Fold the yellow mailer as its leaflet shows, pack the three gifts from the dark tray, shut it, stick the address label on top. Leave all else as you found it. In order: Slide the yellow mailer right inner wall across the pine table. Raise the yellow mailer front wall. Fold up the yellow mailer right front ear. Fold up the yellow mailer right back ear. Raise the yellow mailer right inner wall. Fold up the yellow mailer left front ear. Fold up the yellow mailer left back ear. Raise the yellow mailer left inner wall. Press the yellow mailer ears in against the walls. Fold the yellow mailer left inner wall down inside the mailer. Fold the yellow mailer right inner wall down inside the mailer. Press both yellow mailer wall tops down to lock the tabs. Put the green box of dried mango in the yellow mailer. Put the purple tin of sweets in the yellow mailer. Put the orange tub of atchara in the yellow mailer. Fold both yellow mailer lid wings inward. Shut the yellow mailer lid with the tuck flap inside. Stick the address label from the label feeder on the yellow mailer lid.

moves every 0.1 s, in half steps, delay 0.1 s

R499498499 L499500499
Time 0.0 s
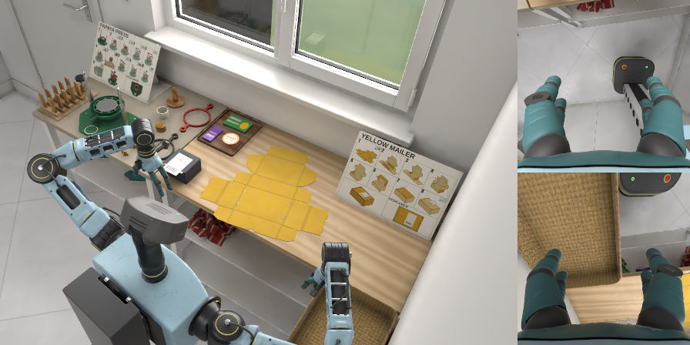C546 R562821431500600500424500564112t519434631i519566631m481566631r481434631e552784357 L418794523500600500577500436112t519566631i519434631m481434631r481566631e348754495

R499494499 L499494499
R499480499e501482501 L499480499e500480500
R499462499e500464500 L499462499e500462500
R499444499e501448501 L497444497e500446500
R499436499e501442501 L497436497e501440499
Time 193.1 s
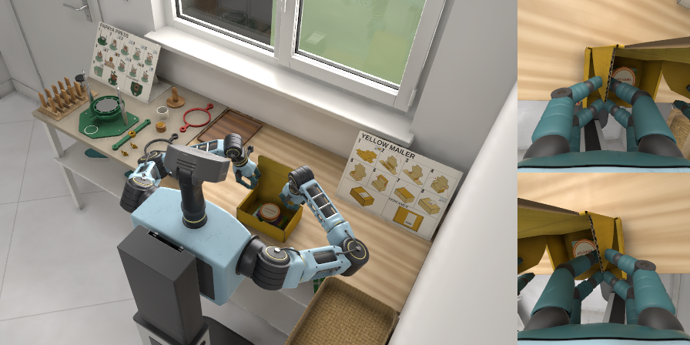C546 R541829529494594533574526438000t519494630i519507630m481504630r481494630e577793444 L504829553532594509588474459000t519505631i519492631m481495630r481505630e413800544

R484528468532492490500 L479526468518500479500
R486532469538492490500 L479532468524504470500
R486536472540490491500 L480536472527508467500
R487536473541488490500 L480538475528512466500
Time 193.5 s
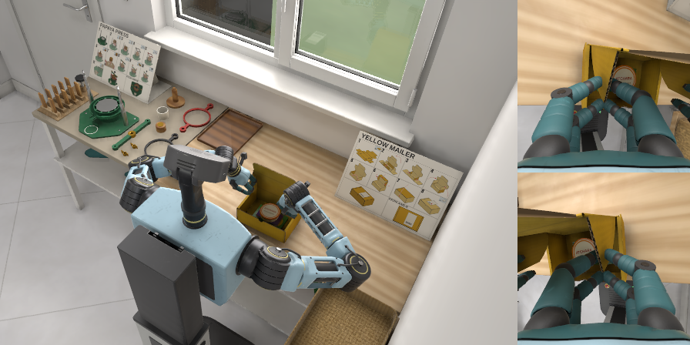C546 R539834525498586551578533447000t519494630i519507630m481504630r481494630e578797432 L501833548545587520583468455000t519505631i519492631m481495630r481505630e402803540

R489538475541486490500 L480540477528514466500
R490540476541486487500 L480544480531514469500
R487542479540490483500e480536427 L484546479534512472500e433532439
R490534484531494486500e467552439 L489538483530506479500e456552431
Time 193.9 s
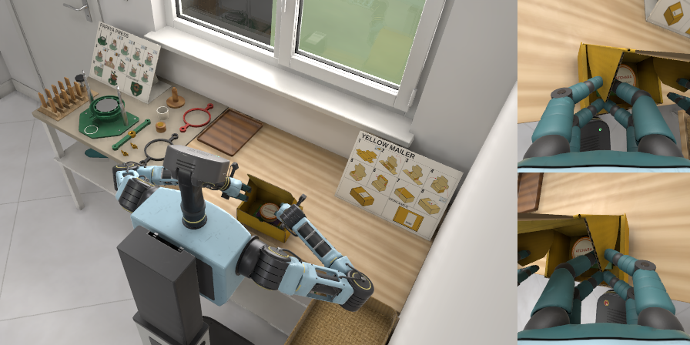C546 R537840521500572569584537461000t519494631i519507630m481504630r481494630e578800418 L498839545561573531573462443000t519505631i519492630m481495630r481505630e388806533

R494514492513498493500e474542469 L494518492513502490500e483544452
R500492500496500504500 L499496501496500501500e507518487
R504480507484500510500 L503484508484500510500e521494518
R506478508483500511500 L504482507483500511500e523486525
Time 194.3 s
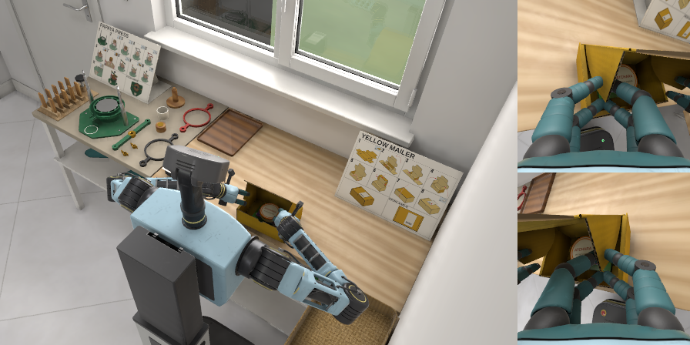C546 R537841521500570571585538462000t519494631i519507630m481504630r481494630e575805416 L498840544564570532572462441000t519506631i519492630m481495630r481505630e387810529

R503484506
L501496501
L500500500
hold
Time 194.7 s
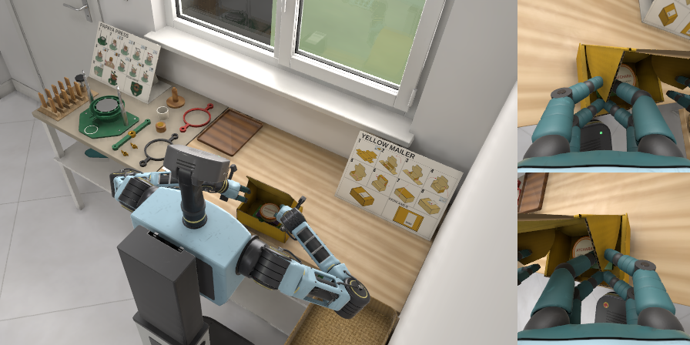C546 R537839521498574567583538460000t519494631i519507630m481504630r481494630e576804418 L498839545561574529573462443000t519506631i519492630m481495630r481505630e389809531

hold
hold
hold
R497498500
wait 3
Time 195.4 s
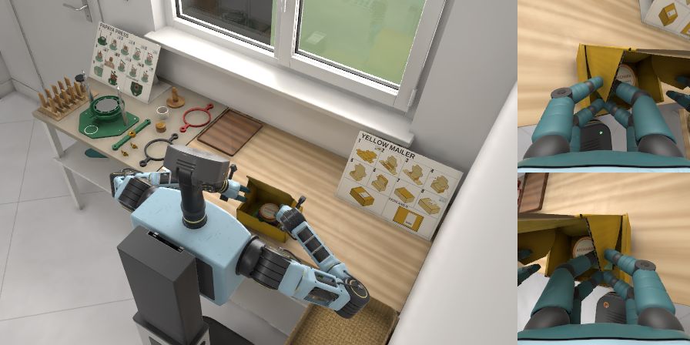C546 R537839522498574567583538460000t519494631i519507630m481504630r481494630e576804418 L498838545561574529573462443000t519506631i519492630m481495630r481505630e389809531

Lt500483491i499523487m500522487r500478487
Lt500493497i500509496m500509496r500491496
Lt500501500i500499500m500499500r500501500
Lt500503500i500497500m500497500r500503500
Lt500505500i500495500m500495500r500505500
Lt500515499i500485500m500488500r500512500
Li500484501m500488501r500512501
Lt500509500i500484500r500510501
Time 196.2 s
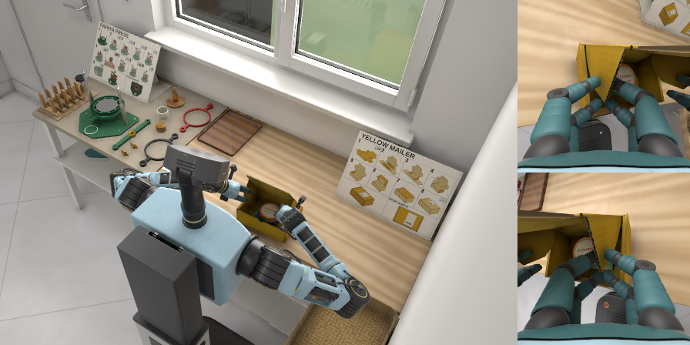C546 R537839522498574567583538460000t519494631i519507630m481504630r481494630e576804418 L498839545561574529573462443017t519516631i519483631m481487630r481513630e389809531

Li500495500
Li500502500m500497500r500503500
L497498497i500506500
L493488484497498503500m500499500
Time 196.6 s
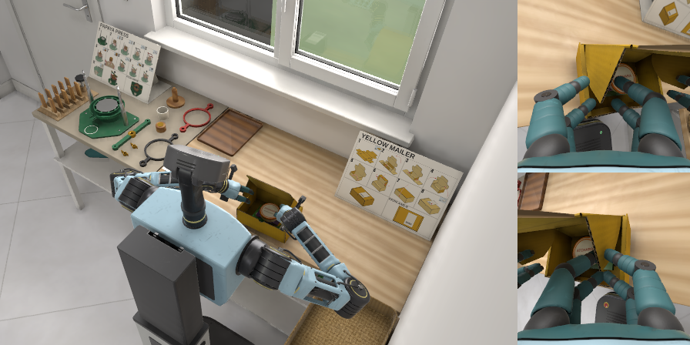C546 R537839522498574567583538460000t519494631i519507630m481504630r481494630e576804418 L498839545561574529573462443030t519521631i519475631m481480631r481520631e389809531

L487476470496494504500
L481468462
L476468465497498503500
L456470485493506510500
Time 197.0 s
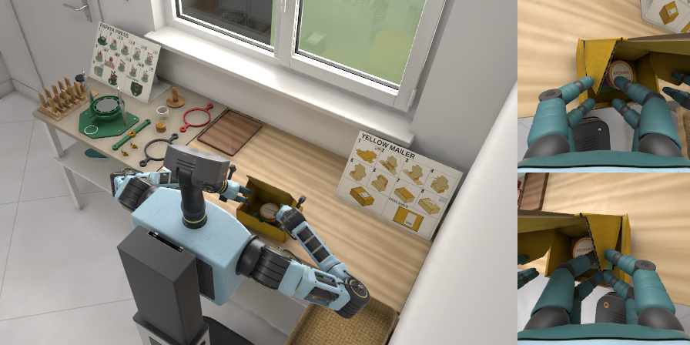C546 R537839522498574567583538460000t519494631i519507630m481504630r481494630e576804418 L497836542559575529575462445026t519521631i519479631m481479631r481521631e389809531

L439466507487512518500
L435462520489522525500
L445460521493530530500
L458458517497536531500
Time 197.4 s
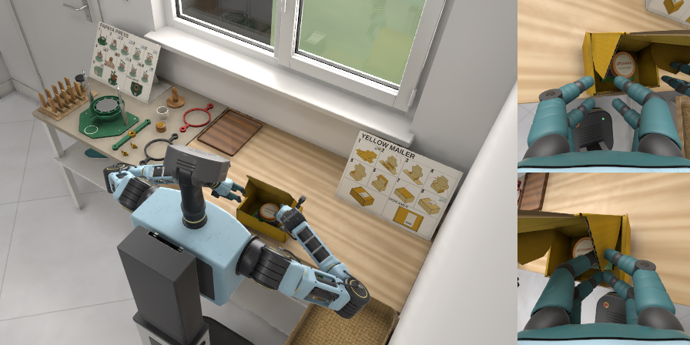C546 R537839522498574567583538460000t519494631i519507630m481504630r481494630e576804418 L488831541554581522575465443026t519521631i519479631m481479631r481521631e384802533

Ri500471482 L465458513502538530500
L476456507504540527500
L486454503510540524500
L499452499513542521500
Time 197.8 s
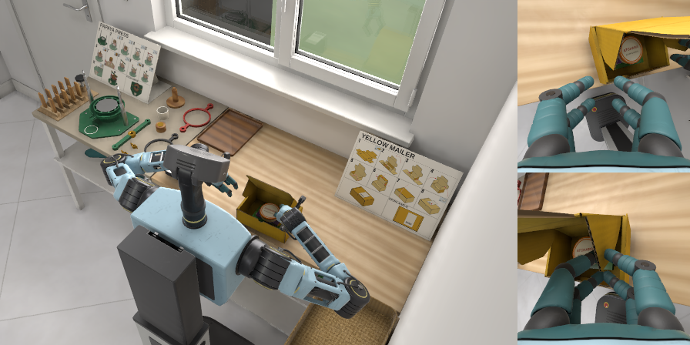C546 R537839522498574567583538460000t519494631i519507630m481504630r481494630e576804418 L482824543542590511564479426026t519521631i519479631m481479631r481521631e386795538

L504452496516542518500
L508452494517540517500
L508452494518540515500
L510450493518540515500
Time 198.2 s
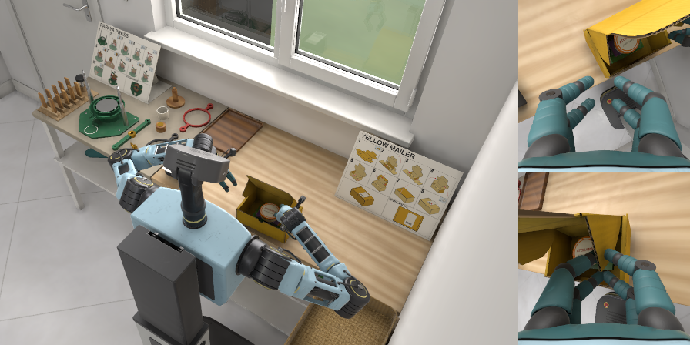C546 R537839522498574567583538460000t519494631i519507630m481504630r481494630e576804418 L482816543535593510547492412026t519521631i519479631m481479631r481521631e393793543

L510452493518540515500
L517456491518542515500e554470525
L525460489518542515500e555460527
L535466484517542517500e561452527
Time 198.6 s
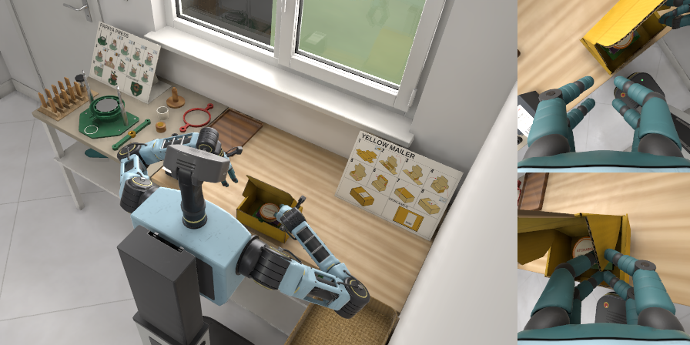C546 R537839522498574567583538460000t519494631i519507630m481504630r481494630e576804418 L484808542529595513525505403026t519521631i519479631m481479631r481521631e402788547

L544470481518540515500e567448524
L548472480518540515500e571444520
L551474477518540515500e572444515
L551476477518540515500e568440511
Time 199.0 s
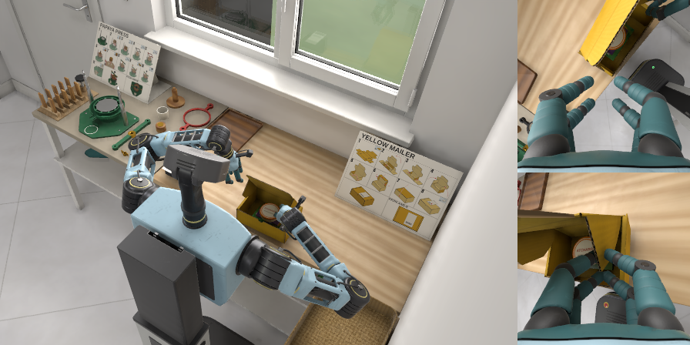C546 R537839522498574567583538460000t519494631i519507630m481504630r481494630e576804418 L492803539523596516500517401026t519521631i519479631m481479631r481521631e413779550

L549478479520540514500e562438505
L547484481524538510500e555440501
L542492483530534507500e542448500
L538502484534532503500e537458497
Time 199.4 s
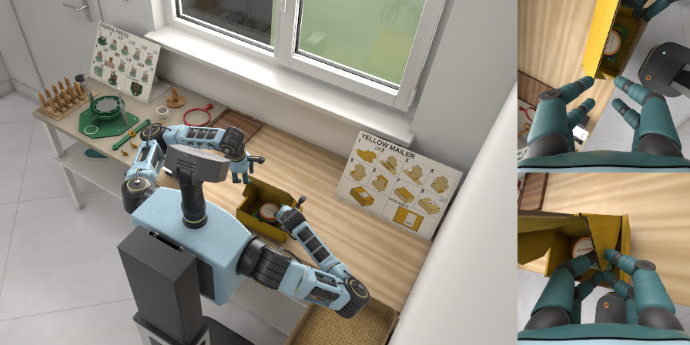C546 R537839522498574567583538460000t519494631i519507630m481504630r481494630e576804418 L500800536520595524477528407026t519521631i519479631m481479631r481521631e423770551

L534508486537528500500e535476496
L530512487538528498500e530486496
L528516489538526498500
Rt499520488i501471482 L521518496528518497500
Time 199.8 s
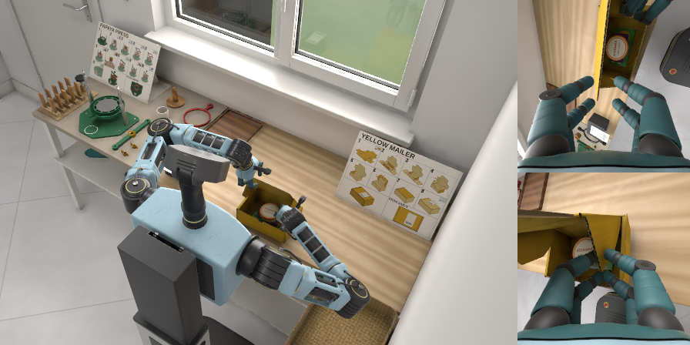C546 R537839522498574567583538460000t519494631i519507630m481504630r481494630e576804418 L506802534524589540462546420026t519521631i519479631m481479631r481521631e429766550

L516522504516510499500
L509526511
L506528514
L506528514
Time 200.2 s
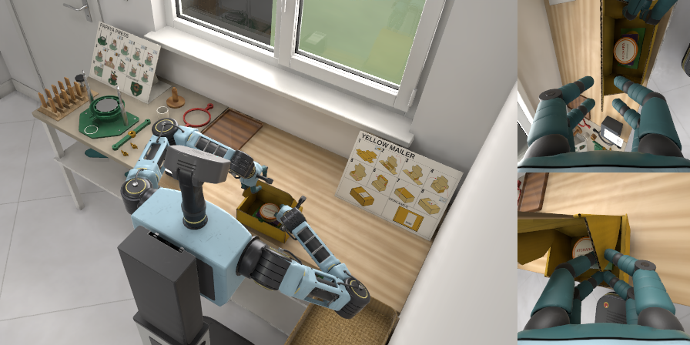C546 R537839522498574567583538460000t518494631i519507630m481504630r481494630e576804418 L509805535527584546457554427026t519521631i519479631m481479631r481521631e430767550

L506526514
L504520510
hold
hold
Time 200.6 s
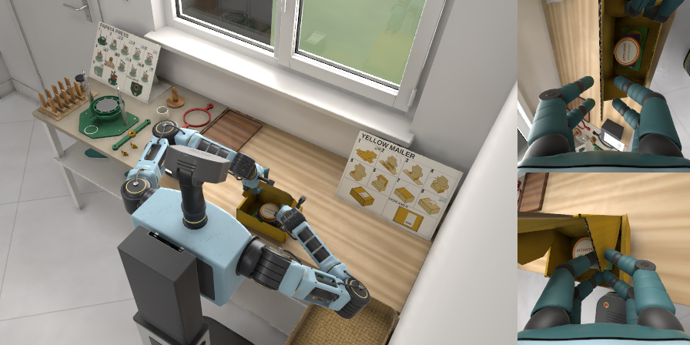C546 R537839522498574567583538460000t518494631i519507630m481504630r481494630e576804418 L511810537527584546457554427026t519521631i519479631m481479631r481521631e430769550

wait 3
L497498500
L499498501
hold
hold
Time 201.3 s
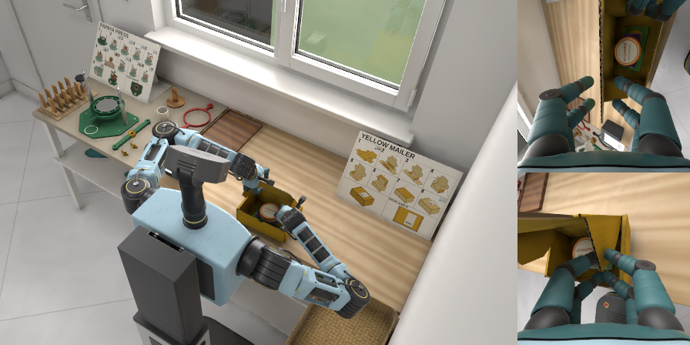C546 R537839522498574567583538460000t518494631i519507630m481504630r481494630e576804418 L511810538527584546457554427026t519521631i519479631m481479631r481521631e430769550

hold
Rt500517491i501477487m500476485r500523486 Lt500495499i500504500m500504500r500496500
Rt500507497i500491496m500490496r500509496
Rt500499500i500501500m500501500r500499500 Lt500495500i500504500m500504500r500496500
Rt500497500i500503500m500503500r500497500 Lt500496500i500504500m500504500r500496500
Rt500495500i500505500m500505500r500495500 Lt500496500i500504500m500504500r500496500
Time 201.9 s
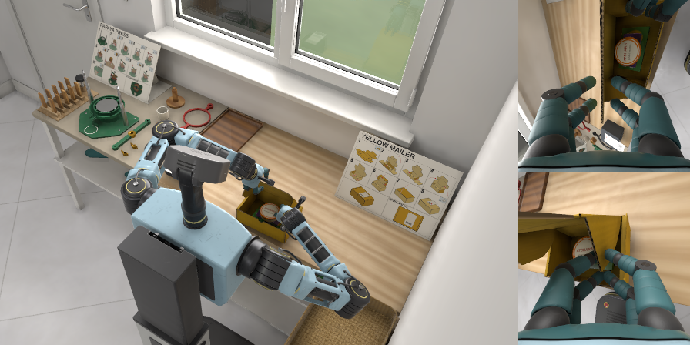C546 R537839521498574567583538460000t518492631i519509631m481506631r481493631e576804418 L511810538527584546457554427017t519516631i519483631m481483631r481517631e430769550

Rt500484500i500516500m500516500r500486500 Lt500495500i500504500m500504500r500496500
Ri500518500r500486500 Lt500496500i500499500m500499500r500496500
Rt500490500i500517499 Lt500496500r500496500
Ri500512499m500506500r500494500 Lt500495500i500498500m500498500r500496500
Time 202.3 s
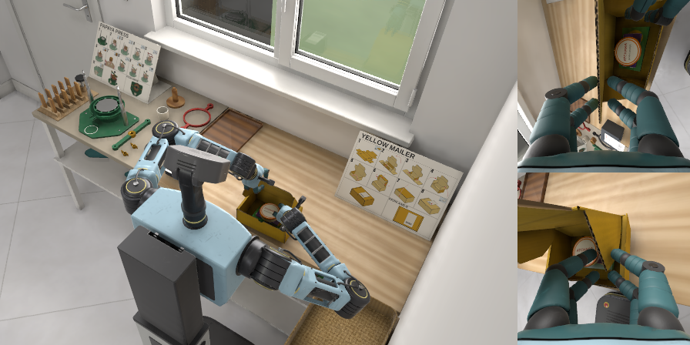C546 R537839522498574567583538460029t518478631i519523631m481519631r481481631e576804418 L511810538527584546457554427010t519511631i519485631m481485631r481513631e430769550

Ri500499500 Lr500496500
Ri500495501 Lt500496500r500496500
Ri500493501 Lt500496500r500496500
Lt500499500r500501500
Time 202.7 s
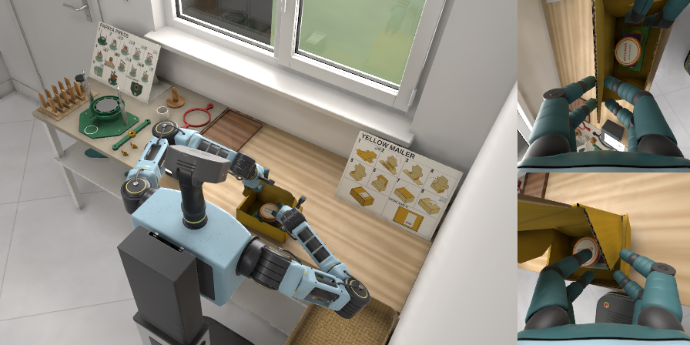C546 R537839522498574567583538460033t518477631i519526631m481522631r481477631e576804418 L511810538527584546457554427007t519506631i519483631m481483631r481508631e430769550

Lt500496498i500509497m500509497r500493497
R497498497 Lt500489493i500522490m500522490r500481489
R493488490496498501500 Lt500481488i500532482m500532482r500470480
R489474480492498500500 Lt500481487i500531480m500531480r500472479
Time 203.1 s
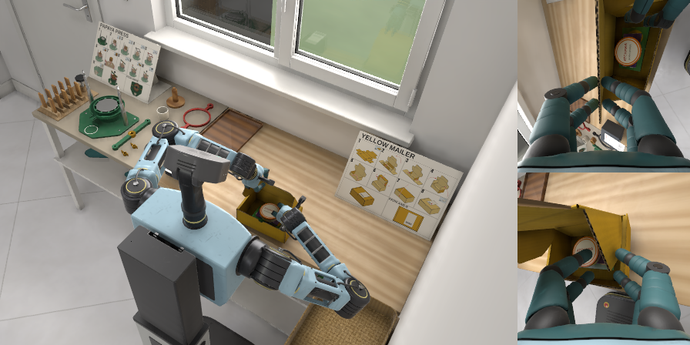C546 R537839522498574567583538460030t518477631i519523631m481522631r481477631e576804418 L511810538527584546457554427000t519502629i519488629m481489629r481503629e430769550

R484466470492498500500 Li500530481m500529482r500473480
R486466466493498501500
R511476458486500509500
R544482453473500516500
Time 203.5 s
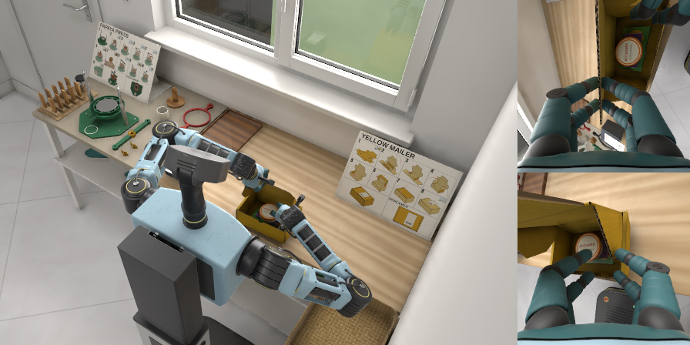C546 R535834518497576564584537460030t518477631i519523631m481522631r481477631e577802418 L511810538527584546457554427000t519502628i519489629m481490629r481502628e430769550

R565488452463500520500
R571488460459500524500
R576490483460500520500
R583490510466498514500
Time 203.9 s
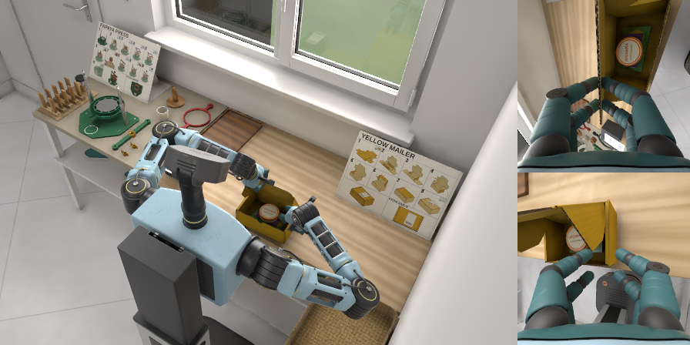C546 R545832509488587548579538452030t518477631i519523631m481522631r481477631e581793413 L511810538527584546457554427000t519502628i519489629m481490629r481502628e430769550

R581494552477496503500
R571500585490494493500
R561504609499494484500
R553506620503496480500
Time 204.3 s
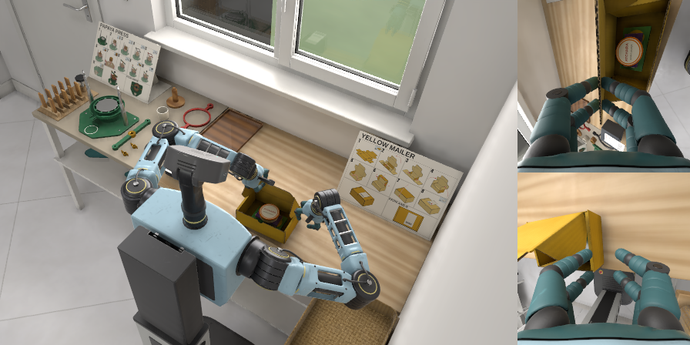C546 R558832518484592536580534450030t518477631i519523631m481523631r481477631e580795426 L511810538527584546457554427000t519502628i519489629m481490629r481502628e430769550

R530512626501496482500
R500518627497496486500 L497500497501500499500
R464524622493498490500 L496502496510500493500
R437528615491498494500 L494504494523500486500
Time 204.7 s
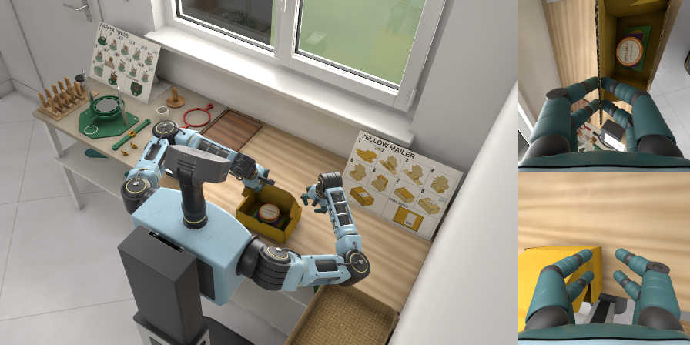C546 R563835538490593534584527452030t518477631i519523631m481523631r481477631e574796447 L511810538527584547457554428000t519502628i519489629m481490629r481502628e430769550

R423530609490500496500 L493506493532500482500
R415532605490500499500 L491506492535500479500
R411540598492500497500 L493506490537500477500t500483490e510494499
R406550587493500499500 L493508490537500477500e518482496
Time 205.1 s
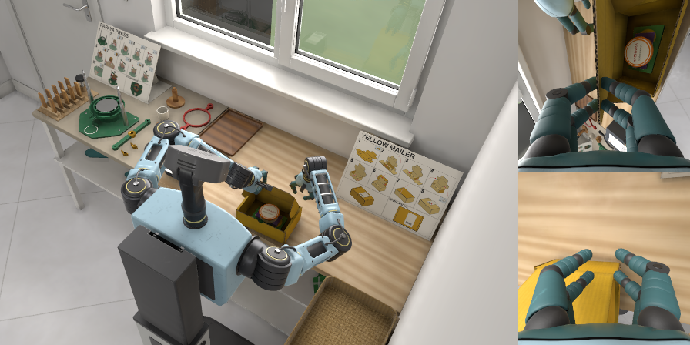C546 R551840556490596527584523451030t518477631i519523631m481523631r481477631e561794467 L510810537535572560464570438000t519501628i519489629m481489629r481502628e430769550

R403564561 L493508490537500477500e523474494
R407572537 L494506492535500479500m500530481r500475482e527470493
R431558516 L496504493527502484500e525474491
R460532506 Lt500484490i500531480m500531480e513484496
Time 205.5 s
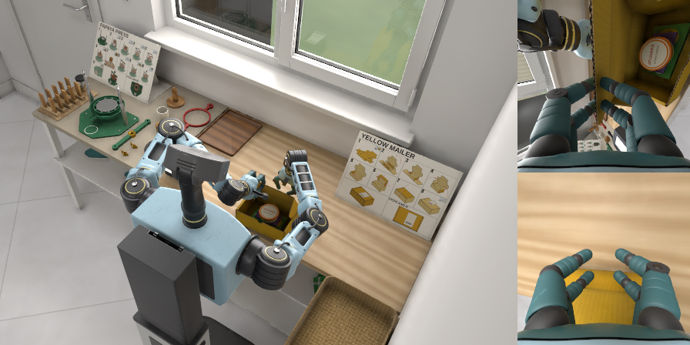C546 R536851566490597524584521450030t518477631i519523631m481523631r481477631e547795477 L510811536543553573473585454000t519501628i519488630m481489630r481501627e435764549

L497500497506500497500
hold
hold
hold
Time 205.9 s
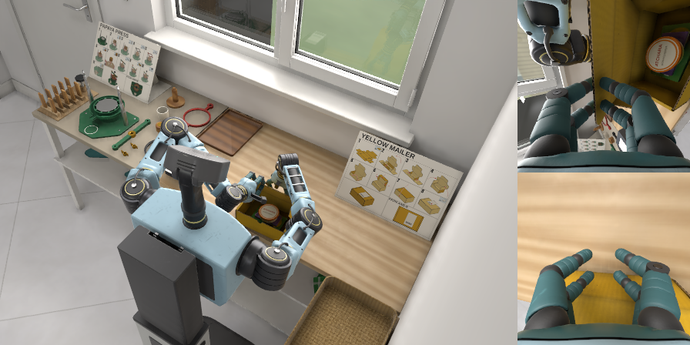C546 R532853567491596525584521450030t518477631i519523631m481523631r481477631e546795477 L509811536544549575475587458000t519501628i519488630m481489630r481501627e435763548

R491500492 L494500494510498493500t500486492i500530481m500529481r500478485e518488493
R484500484500498500500 L491504492521498487500t500488493i500526484m500526484r500481488e537478486
L490510487534498480500t500490495i500524486m500524486r500484490e561472476
R491498489 L491518486540500477500t500491496i500522488m500522488r500485492e578476464
